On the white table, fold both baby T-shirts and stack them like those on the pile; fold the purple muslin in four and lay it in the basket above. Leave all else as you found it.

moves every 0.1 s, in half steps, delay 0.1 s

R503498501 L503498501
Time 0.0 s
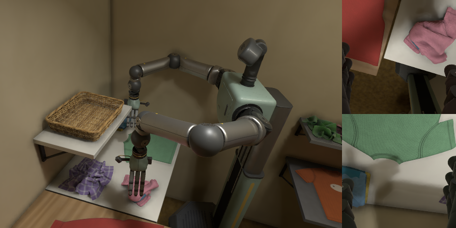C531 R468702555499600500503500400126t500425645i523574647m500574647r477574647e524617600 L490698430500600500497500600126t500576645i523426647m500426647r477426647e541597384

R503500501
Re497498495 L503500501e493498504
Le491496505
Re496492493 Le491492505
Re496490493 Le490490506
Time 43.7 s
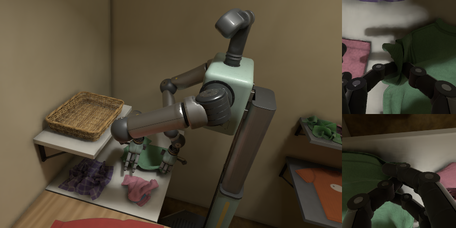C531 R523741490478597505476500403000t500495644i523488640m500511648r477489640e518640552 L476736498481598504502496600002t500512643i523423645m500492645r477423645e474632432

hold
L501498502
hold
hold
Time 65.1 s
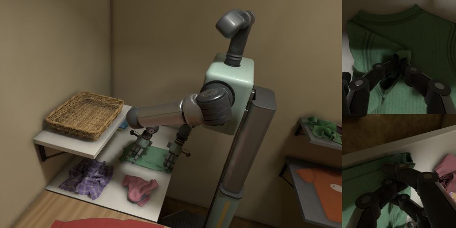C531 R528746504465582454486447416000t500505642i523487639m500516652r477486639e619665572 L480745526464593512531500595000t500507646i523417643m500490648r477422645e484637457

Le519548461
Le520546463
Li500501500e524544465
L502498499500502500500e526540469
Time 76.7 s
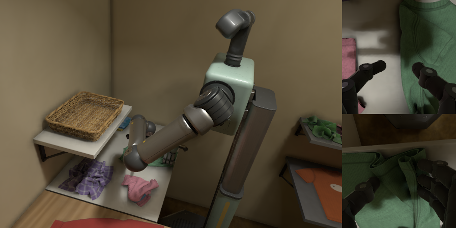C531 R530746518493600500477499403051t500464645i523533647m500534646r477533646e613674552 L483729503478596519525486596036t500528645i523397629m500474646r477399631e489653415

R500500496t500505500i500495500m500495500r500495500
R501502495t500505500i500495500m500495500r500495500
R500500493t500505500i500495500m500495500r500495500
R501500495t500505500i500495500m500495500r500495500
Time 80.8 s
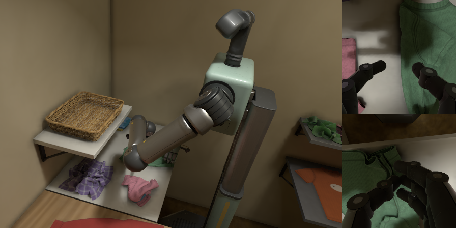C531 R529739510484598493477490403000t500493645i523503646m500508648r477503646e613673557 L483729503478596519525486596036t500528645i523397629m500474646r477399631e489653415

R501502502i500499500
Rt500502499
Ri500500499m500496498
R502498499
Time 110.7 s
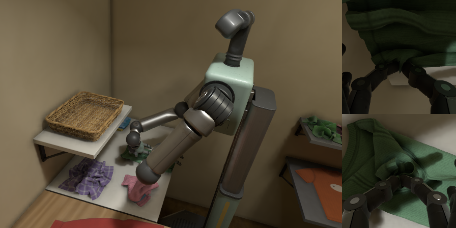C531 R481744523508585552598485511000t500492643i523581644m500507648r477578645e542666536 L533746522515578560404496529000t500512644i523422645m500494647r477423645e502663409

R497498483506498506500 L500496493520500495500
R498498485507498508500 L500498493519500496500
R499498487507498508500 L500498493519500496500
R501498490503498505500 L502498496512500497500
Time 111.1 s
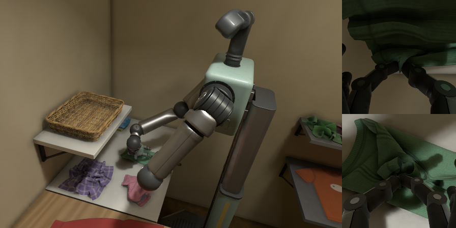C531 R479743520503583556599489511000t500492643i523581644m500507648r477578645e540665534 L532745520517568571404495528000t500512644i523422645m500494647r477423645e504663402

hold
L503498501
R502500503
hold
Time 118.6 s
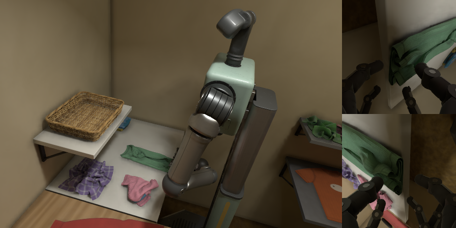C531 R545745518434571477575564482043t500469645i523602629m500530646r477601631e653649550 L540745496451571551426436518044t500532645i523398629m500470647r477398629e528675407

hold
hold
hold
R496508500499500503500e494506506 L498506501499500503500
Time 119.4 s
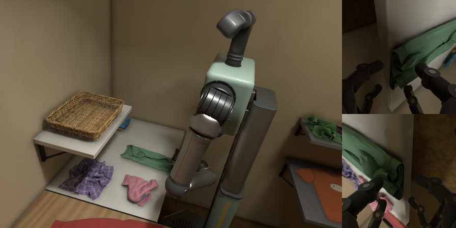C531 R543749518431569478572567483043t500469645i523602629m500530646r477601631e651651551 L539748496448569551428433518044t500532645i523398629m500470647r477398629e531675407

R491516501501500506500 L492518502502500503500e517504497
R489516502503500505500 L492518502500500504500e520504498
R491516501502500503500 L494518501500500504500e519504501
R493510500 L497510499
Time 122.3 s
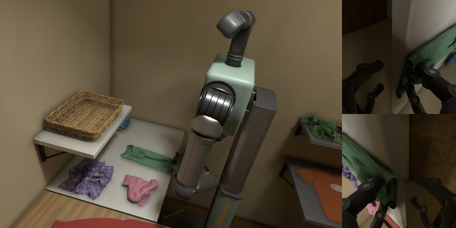C531 R544754518428566479569570483044t500468645i523602629m500530646r477601631e648654553 L540754496445566552431429517044t500532645i523398629m500470647r477398629e539677406

L505500497
L503500498
hold
hold
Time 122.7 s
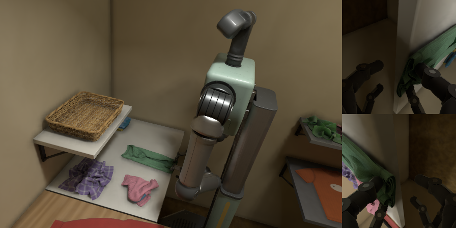C531 R546754517428566479569570483044t500468645i523602629m500530646r477601631e648653553 L542754496445565552431429517044t500532645i523398629m500470647r477398629e541677406

hold
hold
L499500498
hold
L497500499
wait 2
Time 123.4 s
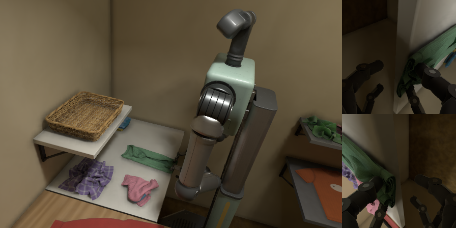C531 R545754517428566479569570483044t500468645i523602629m500530646r477601631e648653553 L542754496445565552432429517044t500532645i523398629m500470647r477398629e541677406

hold
R500500500 L501502497
R500502500 L501504497
R500504500 L499506498501500497500
R499504498501498502500 L500504500
R505504497 L503502498
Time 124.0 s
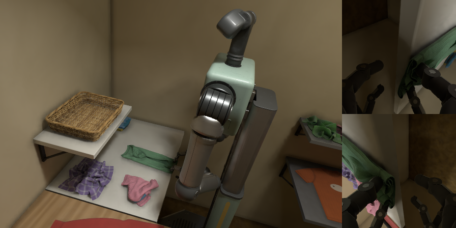C531 R545755517428566479569571483044t500468645i523602629m500530646r477601631e648653553 L542755496445566552431430517044t500532645i523398629m500470647r477398629e541677406

R512502497e500496512 L508500498
R516500495e500494516 L506500499
R516500495e499496514
R510500497e501498509 Lt500499500
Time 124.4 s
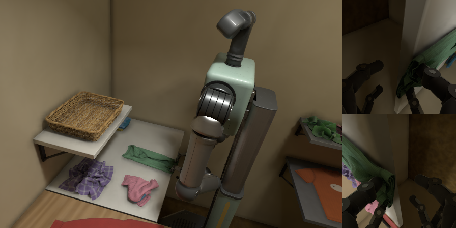C531 R547755517427565479568571484045t500467645i523602629m500530646r477601631e648653555 L543756495446566552431430517044t500532645i523398629m500470647r477398629e542677406

Rt500502500
Rt500501500 Lt500499501
hold
hold
Le493500511
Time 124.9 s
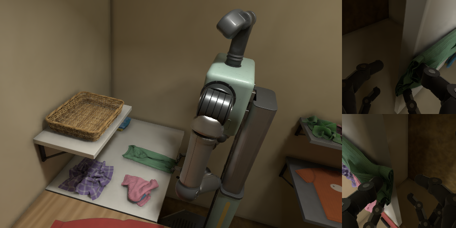C531 R549755516427565479568571484044t500468645i523602629m500530646r477601631e648653556 L543756495446566552431430517043t500532645i523398629m500470647r477398629e542677406

Le483500519
Rr500502498 Lt500498500e476500526
Rt500504500m500497500 L500498500t500495499m500504500e476500523
R497498499t500505500m500495500 Lt500494499m500505500e480500521
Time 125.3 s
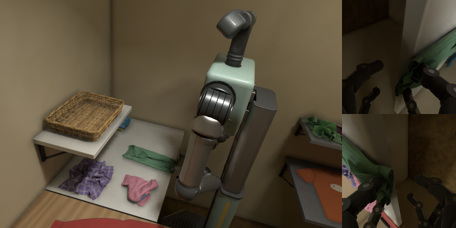C531 R549755516427565479568571484044t500468645i523602629m500530646r477601631e648653556 L543756495446566552431430516043t500531646i523398629m500470647r477398629e541677406

R496496500t500505500 L497498499t500494499m500505500
R496494500t500505500m500496500 L501496497500500500500t500495500m500505500e513500490
R497496499t500505500m500496500 L500496500t500495500m500505500e516500488
R497496499t500505500m500496500 L502496499t500495500m500505500e515500489
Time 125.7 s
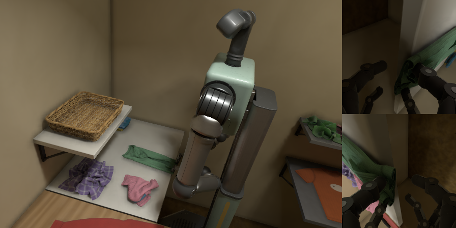C531 R548754516427565479568571484033t500473645i523602629m500525646r477600631e648652556 L543755495445566552431430516032t500526645i523398629m500476647r477398629e539677408

R496496500t500505500m500496500 L499496498t500495500m500505500e511500491
R496496500t500505500m500496500 L499496498t500495500m500505500e513500490
R496496500501500497500t500505500m500496500 L497496499t500495500m500505500e513500490
R497496499t500505500m500496500 L500496500t500495500m500505500e511500491
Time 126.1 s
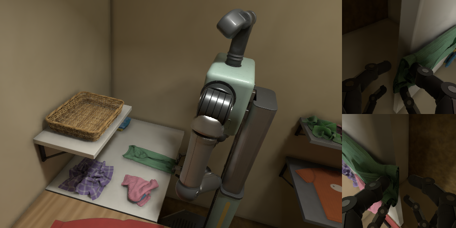C531 R547754516427565479569571484024t500478645i523602629m500520646r477600631e648652557 L543754495445566552431430516021t500522645i523398629m500482647r477398629e542677405

R497496499t500505500m500496500 L500496500t500494500m500505500e509500495
R497496499t500505500m500496500 L500496500t500494500m500505500
R496496500t500505500m500496500 L497496499t500494500m500505500
R496496500t500505500m500496500 L499496498t500494500m500505500
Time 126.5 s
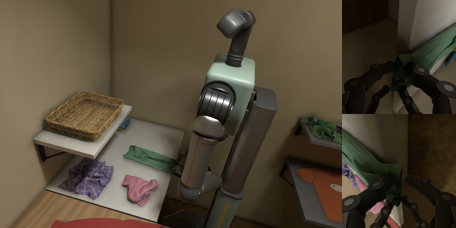C531 R547753517428566479569570484014t500483645i523602629m500516646r477600631e648652557 L543753496445566552431430516010t500516645i523398629m500488647r477398629e543677404

R496496500t500505500m500496500 L499496498t500494500m500505500
R497496499t500505500m500496500 L500496500t500494500m500505500
Rt500505500m500496500 Lt500494500m500505500
Rt500505500m500496500 Lt500493499m500506499
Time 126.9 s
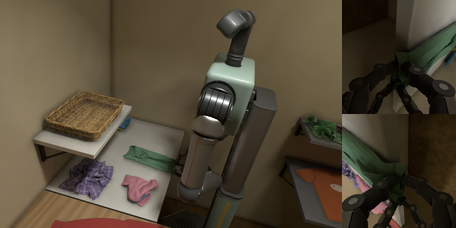C531 R546752517428566479569570484005t500489645i523602629m500511646r477600631e648652557 L543752496445566552431430516001t500511646i523398629m500492647r477398629e543677404

Rt500505500m500496500 Lt500493499m500507499
Rt500506500m500495500 Lt500496498m500505498
Rt500506500m500495500 Lt500484492i500503503m500523488r500503502
Rm500495500 Lt500474485i500506505m500537475r500505504
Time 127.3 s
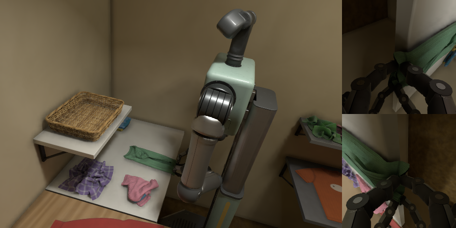C531 R546752517428566479569570484000t500494646i523602629m500508647r477600631e648652557 L543752496445566552431430516000t500510646i523398629m500492648r477398629e543677404

Rt500504499m500493499 Lt500468480m500544466r500506505
Rm500495498 Li500506505r500506505
Rt500515492i500497503m500478488r500500499 Li500506505m500544467r500506505
Rt500525485i500494505m500464476r500497502 Li500507505r500507504
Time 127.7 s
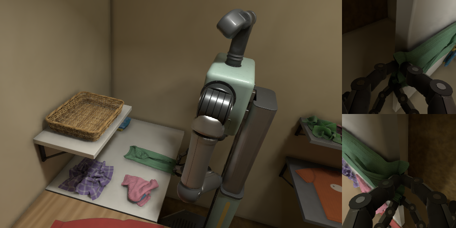C531 R546752517428566479569570484000t500495646i523602629m500507648r477600631e648652557 L543752496445566552431430516000t500509646i523404635m500493648r477405635e543677404

Rt500530480i500494505m500457467r500495504 Li500507505r500507504
Ri500494505r500495504 Lr500507504
Ri500494505r500496503 Li500504503r500506503
R498494501499502498500i500493505r500497502 L497494499r500505503
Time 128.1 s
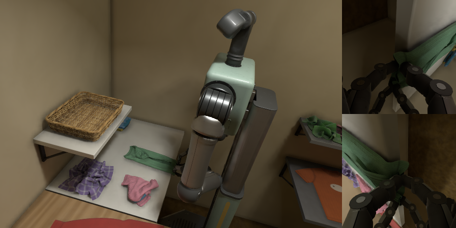C531 R546752517428566479569570484000t500497645i523596635m500507648r477592638e648652557 L543752496445566552431430516000t500509646i523411640m500493648r477413640e543677404

R497486502499502494500i500493505 L496486500497500495500i500501500r500504503
R496480500497500490500 L496480500497500490500i500499499r500503502
R496478500497500490500i500495503r500501499 L496478500498500489500r500505503
R496478500498500489500i500497502 L496478500498500489500r500505503
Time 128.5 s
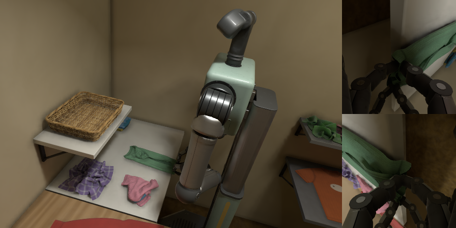C531 R546749517431569478572567482000t500497645i523589640m500507648r477587641e648651559 L542749496448569551428433517000t500509646i523415643m500493648r477417643e541676402

R497478499498500489500r500502499 L496478500497500490500
R497478499497500490500i500498501 L496478500498500492500
R498480501497500490500i500499500 L496478500498500492500
R497486502 L497484499499500494500
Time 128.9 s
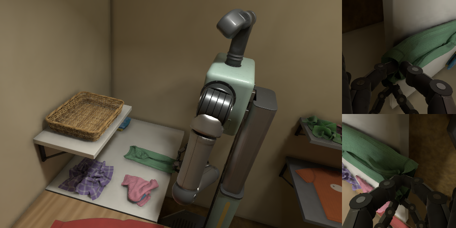C531 R545745517436574477577561481000t500497645i523585642m500507648r477587641e649649561 L541745496453573549423439519000t500509646i523416643m500492648r477422645e538675399

R497492499i500498501 L500492500500500496500
R499498498i500496502
hold
hold
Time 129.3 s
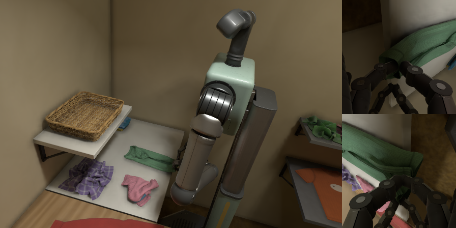C531 R545743517438575477578559481000t500497645i523583643m500507648r477588641e649649563 L541743496455575549422441519000t500509646i523416643m500492648r477422645e536674398

Rt500497500i500503498m500498499r500505496
Rt500496500i500511493r500509493
Ri500515490m500499499r500511491
Rt500502498i500512492m500493497r500510492
Ri500505496m500494497r500507494
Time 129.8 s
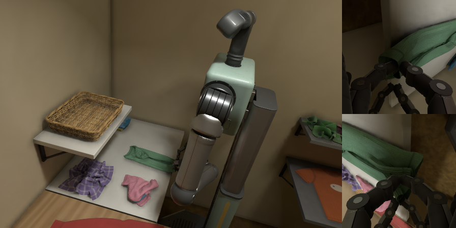C531 R545743517438575477578559481000t500493645i523590638m500508648r477591638e649649563 L541743496455575549422441519000t500509646i523416643m500492648r477422645e537674398

Ri500499501m500493497r500505496
R503500498500502500500t500501499i500499501m500496498
R509502499502508503500t500491500i500502499m500507500
R515504498503512510500t500479500i500506495m500520500
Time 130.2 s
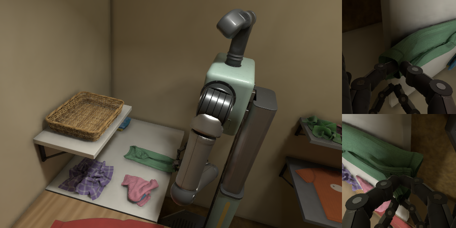C531 R545743517438575477578559480000t500493645i523595635m500507647r477594636e649649562 L541743496455575549422441519000t500509646i523416643m500492648r477422645e537674398

R520504498504512511500t500478500i500507494m500524500r500504497
R518504499503512510500t500481500e512494484
R518506499505512509500r500504497e506498490
R513508502504512511500r500504496e502502487
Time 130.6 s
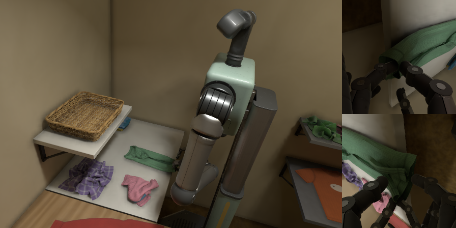C531 R549744517431571484572565475037t500473645i523601630m500528647r477597634e652647557 L541743496455575549422441519000t500509646i523416643m500492648r477422645e537674398

R508514502503510512500m500501500r500504496e498508485
R503520501503508512500t500499500e492514486
R501522502504508514500m500499500r500502498e488518486
R501522502502508515500t500501500e488518484 L499500498
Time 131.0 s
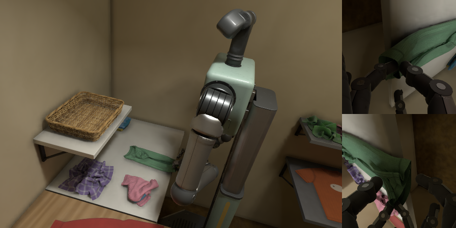C531 R550747518424565491564571472046t500468645i523602629m500531647r477598633e652649555 L541743496455575549422441519000t500509646i523416643m500492648r477422645e537675398

R501522502501508513500
R498516501502506511500r500503498
R490508503
R482502506r500504497
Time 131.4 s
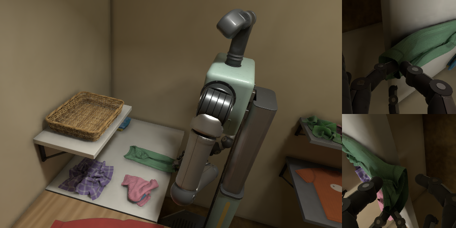C531 R550752519418557496555578469045t500468645i523602629m500531647r477597634e650652551 L541744496455575549422441519000t500509646i523416643m500492648r477422645e536674398

R481500507r500505496
R481500504
R481500504
R486500504
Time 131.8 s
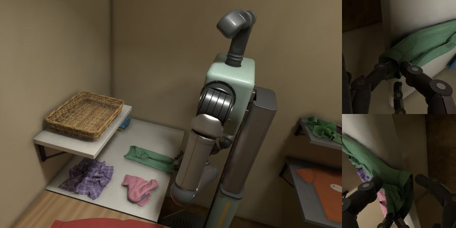C531 R547752520417556497554578469045t500468645i523602629m500531647r477602630e648654551 L541744496455575549422441519000t500509646i523416643m500492648r477422645e536674398

R492498502
hold
hold
hold
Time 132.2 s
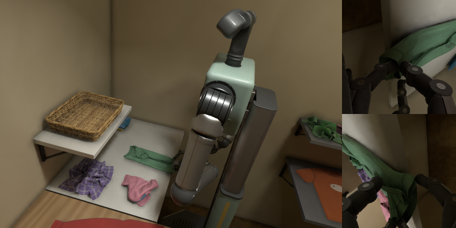C531 R545752520417556497554578469044t500468645i523602629m500531647r477603629e647655551 L541744496455575549422441519000t500509646i523416643m500492648r477422645e536674398

R497500502
R490500503501500502500
R487500505
R488500503
hold
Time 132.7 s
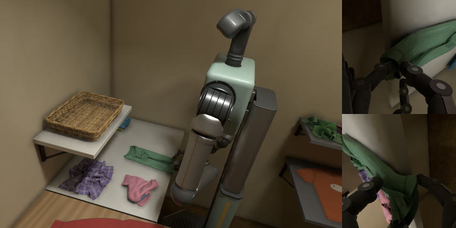C531 R543752521417556497554579470044t500468645i523602629m500531647r477603629e646655551 L541744496455575549422441519000t500509646i523416643m500492648r477422645e536674398

hold
hold
R502498499t500504500m500495499
Rt500505500m500494499
R503496498t500505500m500494500
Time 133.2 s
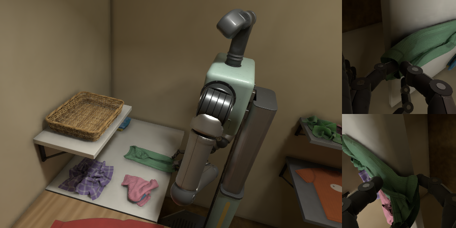C531 R542752521417556497554579470043t500469645i523602629m500530647r477603629e646656551 L541744496455575549422441519000t500509646i523416643m500492648r477422645e536674398

R502496496t500505500m500495500
R502496496t500505500m500495500
R503496498t500505500m500495500
R503496498t500505500m500495500
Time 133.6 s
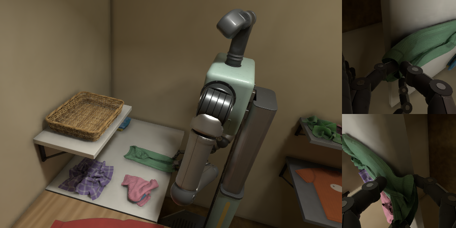C531 R543751521417556497554579470031t500475645i523602629m500523647r477603629e647655551 L541744496455575549422441519000t500509646i523416643m500492648r477422645e536674398

R503496498t500505500m500495500
R503498498499500498500t500505500m500495500
R505498497t500505500m500495500
R502496496t500505500m500495500
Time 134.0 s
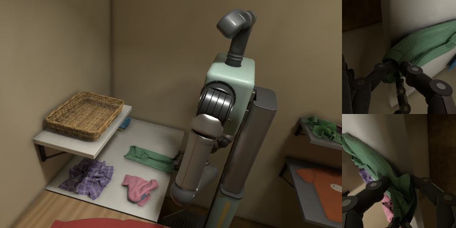C531 R544751520417556497554578469019t500480645i523602629m500517647r477603629e647655552 L541744496455575549422441519000t500509646i523416643m500492648r477422645e536674398

R502496496t500505500m500495500
R503496498t500505500m500495500
R503498498t500505500m500495500
R502498499t500505500m500495500
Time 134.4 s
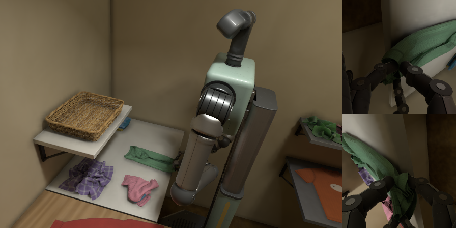C531 R544750520417556497554578469008t500485645i523602629m500512647r477603629e648654552 L541744496455575549422441519000t500509646i523416643m500492648r477422645e536674398

Rt500505500m500494500
Rt500505500m500494500
Rt500506499m500493499
Rt500507499m500492498
Rt500508497m500488495r500499501
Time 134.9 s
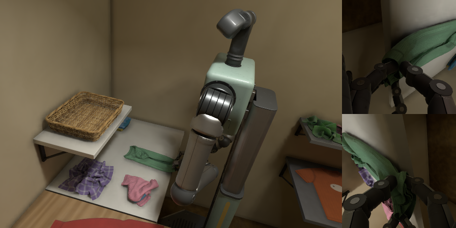C531 R545750520417556497554578469001t500489646i523602629m500508649r477603629e648654552 L541744496455575549422441519000t500509646i523416643m500492648r477422645e536674398

Rt500518491i500497503m500472484r500496503
Rt500528483i500495504m500458470r500494505
Rt500531481i500494505m500455466r500494505
Ri500494505r500494505
Rt500530481i500494505r500494505
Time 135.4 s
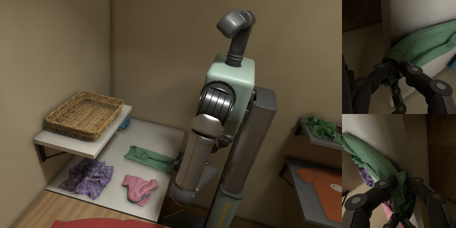C531 R545750520417556497554578469000t500490646i523598633m500508648r477598633e648654552 L541744496455575549422441519000t500509646i523416643m500492648r477422645e536674398

Ri500493505r500493505
Ri500493504r500493504
Ri500493504r500496503 L500500500
Ri500493504r500495503 L501506502503502505500
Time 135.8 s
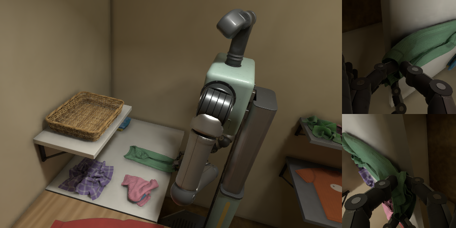C531 R545750520417556497554578469000t500490646i523590639m500508648r477589639e648654552 L541744496455575549422441519000t500509646i523416643m500492648r477422645e536674398

Ri500493504r500495503 L500514504508504509500
Ri500493504r500498501 L501518506509504511500
Ri500494503r500498501 L503518505509504511500
Rr500498501 L503516505509506511500
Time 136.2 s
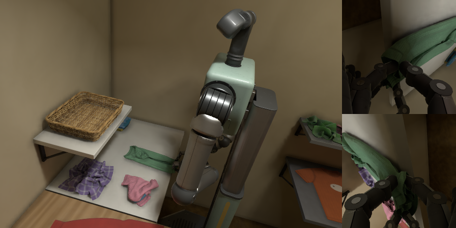C531 R545750520417556497554578469000t500490646i523582643m500508648r477585642e648654552 L541746497452570553426436518000t500509646i523416643m500492648r477422645e538675399

Ri500497501 L500516504509506511500
Rr500498501 L500510504
Rr500498501
L500500500
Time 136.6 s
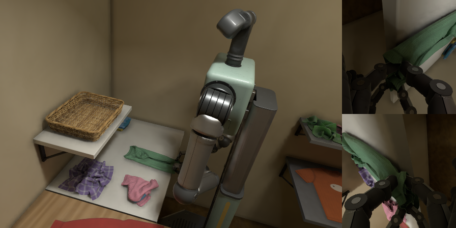C531 R545750520417556497554578469000t500490646i523578645m500508648r477583643e648654552 L542749498449563558431429517000t500509646i523416643m500492648r477422645e539676401

L499500498
Rr500499500 L499500498501500502500
Lt500471482m500542469r500499499
Rr500498500 L501498497t500487491m500524484r500492495
Rr500497501 L501498495t500514498i500489493m500490497r500486492
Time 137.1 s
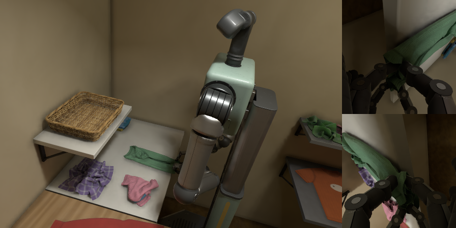C531 R545750520417556497554578469000t500490646i523577645m500508648r477581644e648654552 L542749498449563559432429516000t500509646i523416643m500493648r477422645e539676401

L503498494t500528499i500483487m500471499r500482489
L504498495t500531500m500465500r500483489
L504496495m500475501r500489491
Lt500511500i500494495m500490500r500493494
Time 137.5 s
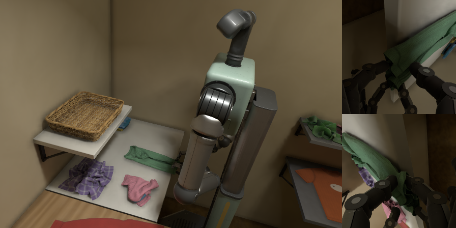C531 R545750520417556497554578469000t500490646i523577645m500508648r477578645e648654552 L542749497449563559432429516039t500529645i523405636m500472647r477404635e540676400

Li500494495
Lt500501500i500494495
Li500496496
Li500498498
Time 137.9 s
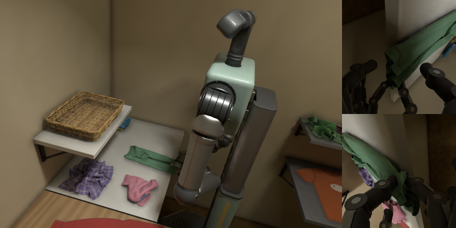C531 R545750520417556497554578469000t500490646i523577645m500508648r477578645e648654552 L543748497449563559432429516060t500539645i523400631m500462647r477397629e540675400

hold
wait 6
L501500497
L501504497
L500508496
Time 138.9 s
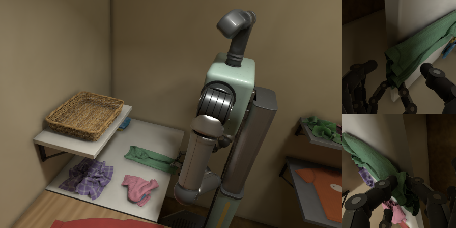C531 R545750520417556497554578469000t500490646i523577645m500508648r477578645e648654552 L543748497449563559432429516060t500540645i523398630m500462647r477397629e540675400

L498508497
L498508497500502500500
L500508496
L496508498
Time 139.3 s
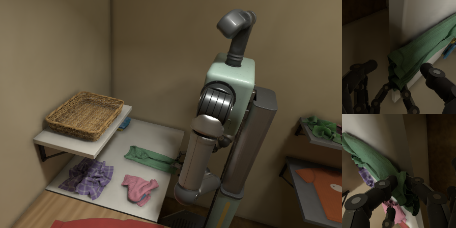C531 R545750520417556497554578469000t500490646i523577645m500508648r477578645e648654552 L543750496449563559432429517060t500540645i523398630m500462647r477397629e540675400

L488504500
L480500505e481498504
L475498505
L475500505
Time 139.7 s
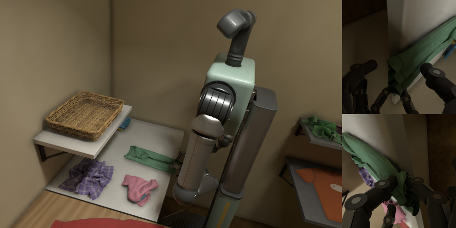C531 R545750520417556497554578469000t500490646i523577645m500508648r477578645e648654552 L540751496449563559432429517060t500540645i523398630m500462647r477397629e538675400

L475500505
L480500505
L489500502
hold
